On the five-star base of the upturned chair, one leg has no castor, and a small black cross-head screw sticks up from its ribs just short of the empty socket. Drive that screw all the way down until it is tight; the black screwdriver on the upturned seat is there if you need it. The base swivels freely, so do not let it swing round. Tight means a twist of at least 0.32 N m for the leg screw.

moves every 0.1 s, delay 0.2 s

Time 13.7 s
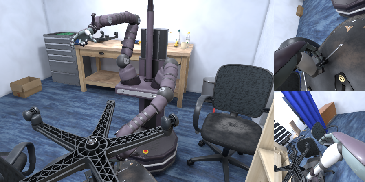C525 R422548526522547415403516484114t515475637i524609641m506609641r491532570l478531563e498521646 L465722437478592466559485420015t516474639i524445640m507443640r491463557l477465552e543618490

R501497501 L501497501
R501492501e500493500 L501492501e498493500
R501484501e500485500 L501484500e498485501
R500476501e499477499 L500475500e498477500
R500469501e500474499 L500468500e501471499
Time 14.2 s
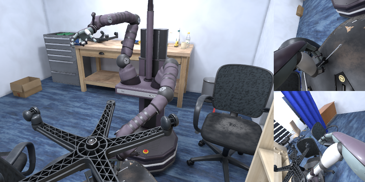C525 R422545526522547415403516484114t515475637i524609641m506609641r491532570l478531563e498519646 L465719437478592466559485420015t515473639i524445640m508442640r491463557l477465552e543616490

R500469501e500473499 L500468501e502470499
R501469501e500473499 L501468500e502470499
R501472501e500473500 L501471501e501472500
R501472501e500473500 L501472501e500473500
R501473501e500473500 L500473501t503469489m498516492e499475501
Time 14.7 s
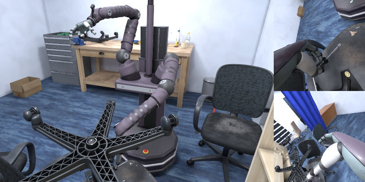C525 R422533526522547415403516484114t515475637i524609641m506609641r491532570l478531563e498508646 L465708437478592466559485420015t515473639i524445640m508442640r491463557l477465552e544603489

R500473501e500473500 L500473500e499475501
R500473501e500473500 L500472500e499474500
R500473502e500473500 L500472501e500474500
R501475502e500473500 L500474501e499476501
R501480501e500474500 L501480501e497481502
